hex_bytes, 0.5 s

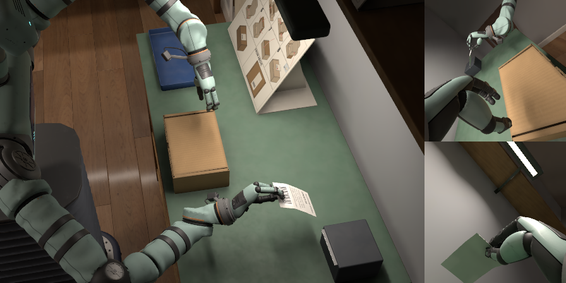R 146 1130 824, 94 30 17, 29 -96 5, 0, tips 12 35 104, 17 43 105, 3 44 105. L -29 1155 1161, 1 100 -2, -49 2 87, 37, tips 13 -15 105, 18 -64 105, 3 -64 105. Base. Camera 2095, -1 75 66, 100 1 0

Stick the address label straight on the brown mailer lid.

D1E7A956E82C7F5806FFF8008008008008008008008008007FF8048018008008008B6800800800800800800800800800800800800
